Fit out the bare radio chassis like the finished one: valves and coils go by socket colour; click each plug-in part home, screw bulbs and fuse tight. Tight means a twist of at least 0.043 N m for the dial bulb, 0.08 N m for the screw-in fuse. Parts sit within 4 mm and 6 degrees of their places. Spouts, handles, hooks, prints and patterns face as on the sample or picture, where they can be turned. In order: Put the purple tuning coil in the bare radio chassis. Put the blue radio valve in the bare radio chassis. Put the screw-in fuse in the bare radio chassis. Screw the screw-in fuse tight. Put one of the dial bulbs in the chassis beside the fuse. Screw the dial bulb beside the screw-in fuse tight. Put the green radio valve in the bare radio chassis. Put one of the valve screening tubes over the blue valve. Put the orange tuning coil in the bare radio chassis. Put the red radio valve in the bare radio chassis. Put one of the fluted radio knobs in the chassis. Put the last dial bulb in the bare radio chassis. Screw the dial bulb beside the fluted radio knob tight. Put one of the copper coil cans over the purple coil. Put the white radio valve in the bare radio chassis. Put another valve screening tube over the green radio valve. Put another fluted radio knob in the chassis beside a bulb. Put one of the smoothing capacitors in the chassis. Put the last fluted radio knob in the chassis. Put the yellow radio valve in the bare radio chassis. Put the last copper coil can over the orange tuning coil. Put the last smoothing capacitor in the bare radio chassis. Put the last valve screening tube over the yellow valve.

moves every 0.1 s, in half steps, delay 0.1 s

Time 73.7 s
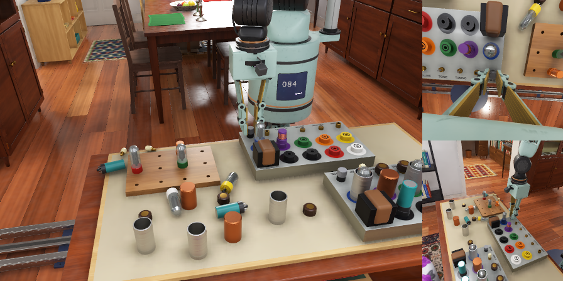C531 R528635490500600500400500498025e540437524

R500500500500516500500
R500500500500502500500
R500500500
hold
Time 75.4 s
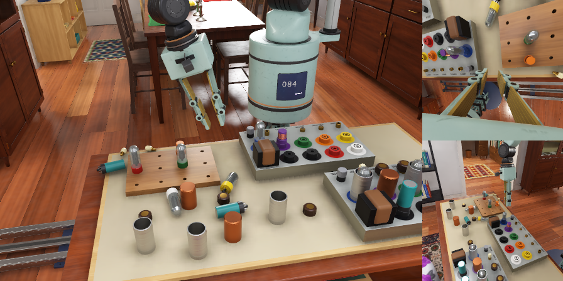C531 R497628489532595500406532510033e508443534

R407508500469504482500
R409508500466504487500
R417508499465506493500
R418508497463508496500
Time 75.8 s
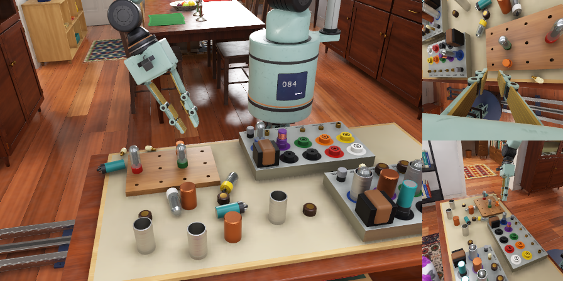C531 R477629489545587479411546503033e486452543

R424508499462510501500
R426508500464512506500
R430506500465512512500
R433506499467512516500
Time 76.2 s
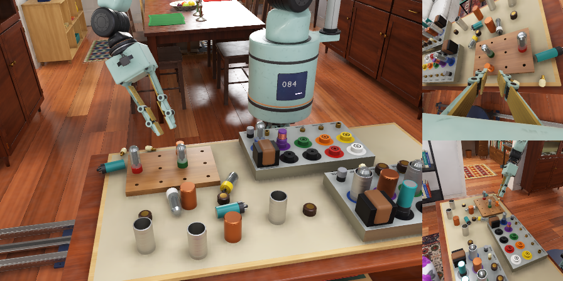C531 R460631488542578454411546496033e470458554

R434506501468514518500
R436504502471516522500
R439506501474516524500
R440506499477516526500
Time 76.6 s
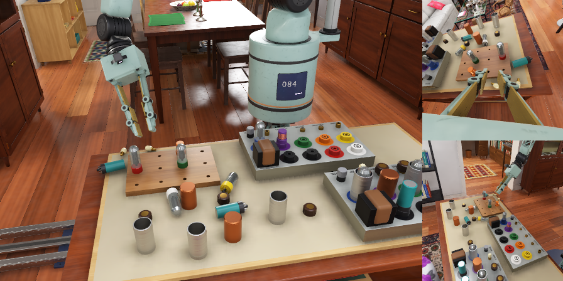C531 R446632488527570433405532495033e462462563

R442508500479516527500
R446510500483516529500
R455516501485516529500
R472524500490516524500
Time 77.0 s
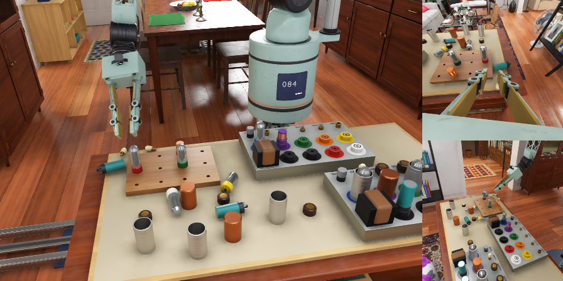C531 R433633488506562422401512502033e456466567

R484530500495512520500
R498528499498508511500
R502520501500504504500
R504510500
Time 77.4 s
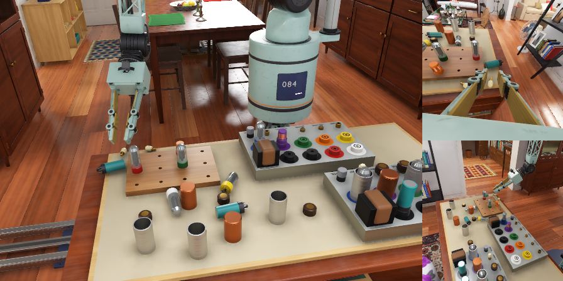C531 R429639488493559419400500509033e453472565

hold
hold
hold
hold
R503512499500498500500
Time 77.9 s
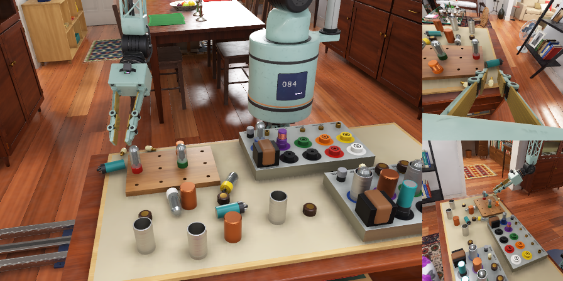C531 R429640488493559419400500509033e452473564

R503524499
R501528498500498500500
R502522501
R501520503
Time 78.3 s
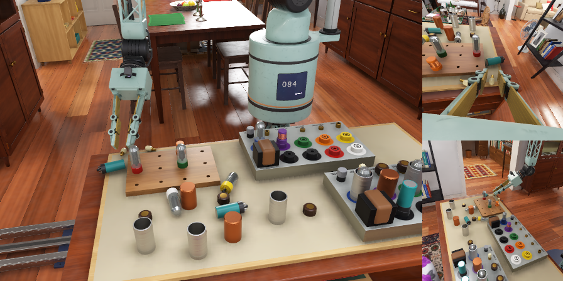C531 R430644488494559419400500507033e450477563

R500518500
R500510500
hold
R500500500
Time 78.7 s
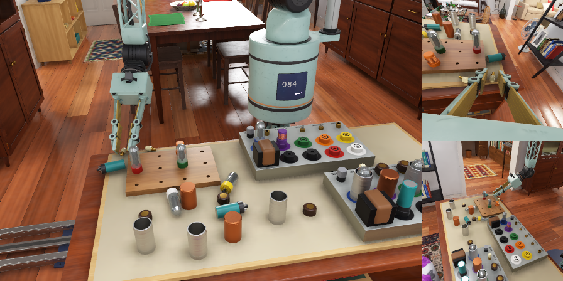C531 R430647488494559419400500507033e448480563

R499500497500500500476
R500500500
hold
R500500500
